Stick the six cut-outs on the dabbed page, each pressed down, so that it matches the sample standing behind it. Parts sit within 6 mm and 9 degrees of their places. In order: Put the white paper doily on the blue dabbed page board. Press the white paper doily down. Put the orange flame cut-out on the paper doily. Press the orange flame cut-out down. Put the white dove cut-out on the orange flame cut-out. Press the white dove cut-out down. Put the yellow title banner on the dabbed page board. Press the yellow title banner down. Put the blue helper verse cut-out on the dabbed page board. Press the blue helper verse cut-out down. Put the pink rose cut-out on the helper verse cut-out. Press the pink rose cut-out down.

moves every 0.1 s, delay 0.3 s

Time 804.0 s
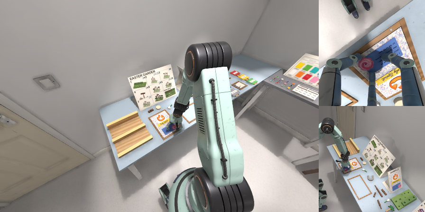C548 R525678356489599496415492552057t500464647i530517646m467520648e533535326

R497505506
R500508502
R500510500
hold
R498508501t500497502
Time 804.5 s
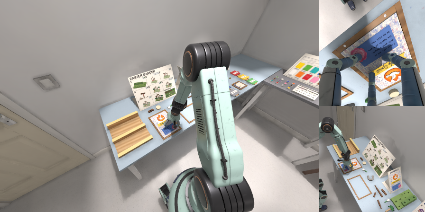C548 R521677363488599503415488551056t500465647i531518646m468519647e531535325

Rt500495503
hold
Rt500493503
Rt500493504
R497506502t500492504
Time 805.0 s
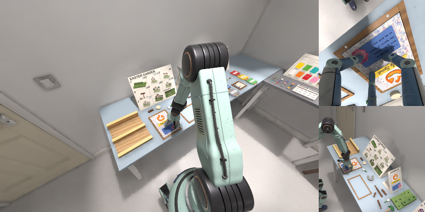C548 R522678363490599503415489551053t500468644i531518646m469518647e531536327

R497501502t500491504
R497495501t500484503i505503500m495502499
R499481499t500473501i513507500m487507499
R501467496t500475499i512507500m488507500
R503457488t500494499
